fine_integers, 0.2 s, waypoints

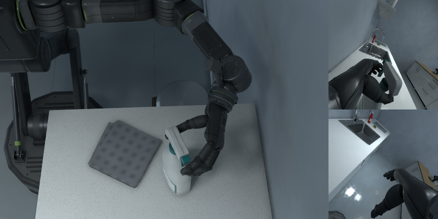R 369 9 355, 0 0 -100, 100 0 0, 96, tips 15 -12 123, 21 106 124, 4 106 125, -13 107 122, -28 104 102. L 456 558 217, 35 -85 -39, -94 -34 -11, 80, tips 15 0 124, 22 -98 125, 4 -93 125, -13 -93 121, -28 -95 107. Camera 785 542 1031, -47 -1 -88, 2 100 -3
36854,905,35454,22211,22190,-11,9600,1492,-1201,12307,2112,10562,12425,393,10631,12533,-1256,10666,12163,-2816,10434,10224,45618,55848,21681,17849,-13534,12765,8019,1453,3,12446,2185,-9760,12508,448,-9272,12503,-1300,-9333,12116,-2751,-9474,10714

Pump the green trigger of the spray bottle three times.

36850,903,35455,22216,22194,0,9600,1492,-1200,12307,2112,10562,12425,393,10631,12533,-1256,10665,12164,-2816,10434,10224,45773,56142,21718,18277,-12913,13207,7838,1497,1,12450,2091,-9347,12508,455,-9210,12506,-1296,-9351,12115,-2752,-9488,10727
